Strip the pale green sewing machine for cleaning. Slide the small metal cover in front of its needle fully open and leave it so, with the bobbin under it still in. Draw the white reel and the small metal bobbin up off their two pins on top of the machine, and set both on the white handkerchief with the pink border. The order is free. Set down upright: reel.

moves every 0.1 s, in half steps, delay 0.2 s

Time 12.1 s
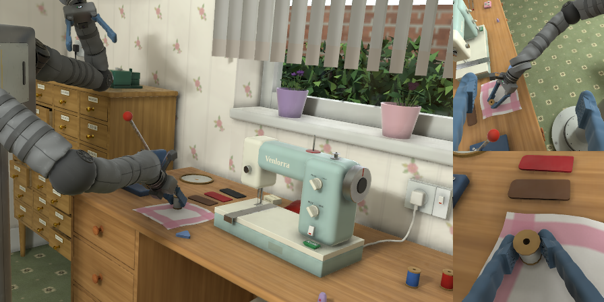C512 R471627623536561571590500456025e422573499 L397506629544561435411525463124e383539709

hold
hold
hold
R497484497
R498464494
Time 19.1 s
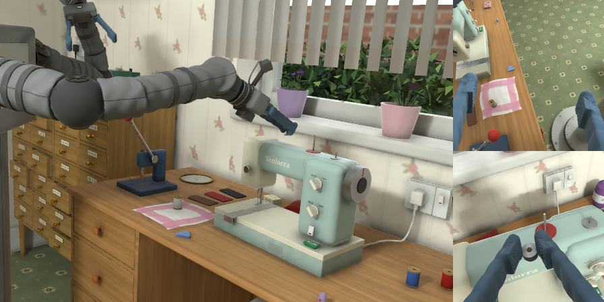C512 R542551556575547546553500415017e432532471 L397506629544561435411525463124e383539709

R368556567500474500500e474534464
R370558567501476502500
R372562566501478502500
R378566566501480502500
R382572565500482500500
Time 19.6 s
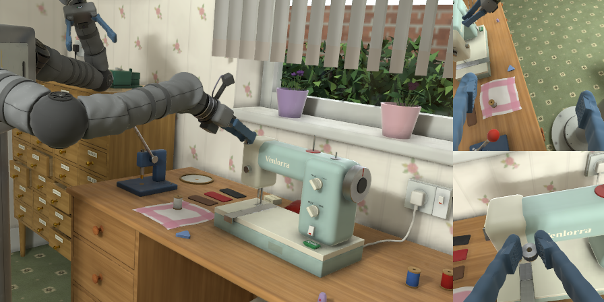C512 R517561569566547559567499426017e426539463 L397506629544561435411525463124e383539709

R386580564500482500500
R392588565500484500500
R401596562500484500500e479568516
R409606560500486500500e477570522
R421614558500486500500
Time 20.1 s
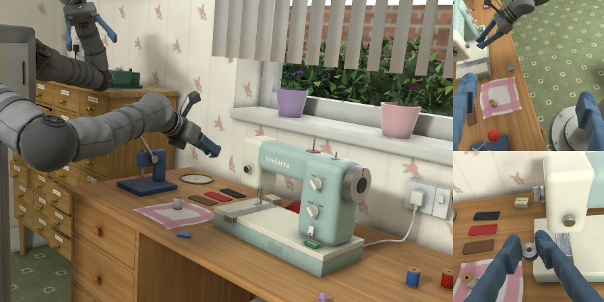C512 R494575581558547566575500434017e422551462 L397506629544561435411525463124e383539709

R431622555501488502500
R443628550501488502500e456596538
R451632545500490500500e440612544
R462626536e427618547
R470620526500496500500e424608547
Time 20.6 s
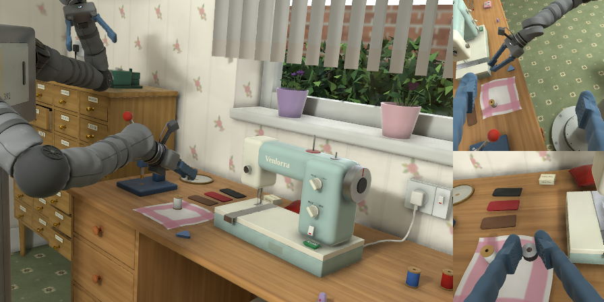C512 R479597592552547571581500441017e416566467 L397506629544562435411525463124e383539709

R480606517e433586539
R487592509e447562530
R494574505e458546525
R498558501e463538521
R498542501
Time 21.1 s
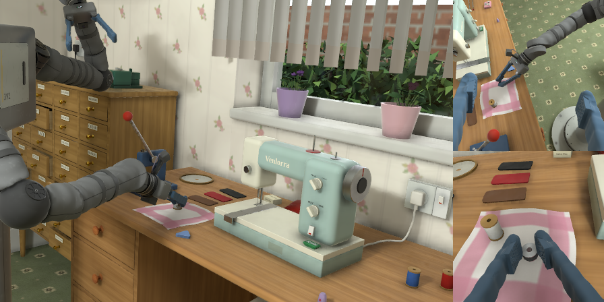C512 R474620598549547573583500444017e404585476 L397506629545561435411525463124e383539709

R500528500
R500516500
hold
R500504500
hold
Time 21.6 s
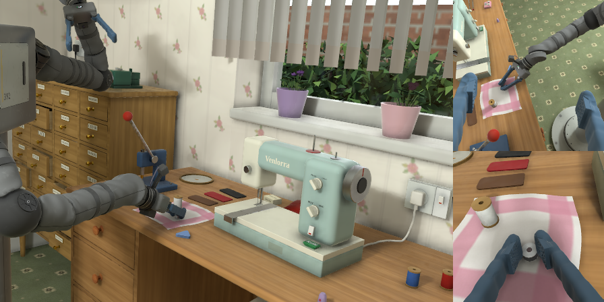C512 R473628598549547573583500444017e399590478 L397506629544562435411525463124e383539709

hold
hold
R500500500500500500533
hold
hold
